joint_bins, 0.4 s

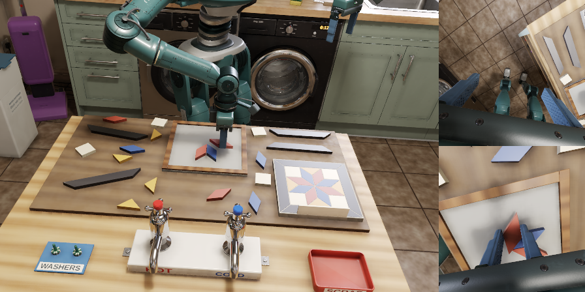R joints 52 68 -84 112 -115 69 4, 358 -314 859, 0 0 -100, 69 -72 0, 30. L joints 98 42 -89 111 97 -94 69, 416 148 1110, 0 0 -100, 0 -100 0, 110. Torso joints 489. Base. Camera 981 -984 1546, -54 57 -61, 69 72 5

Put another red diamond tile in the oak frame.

124 124 126 121 125 124 127 61 128 128 128 128 128 128 128 255 128 128 128 128
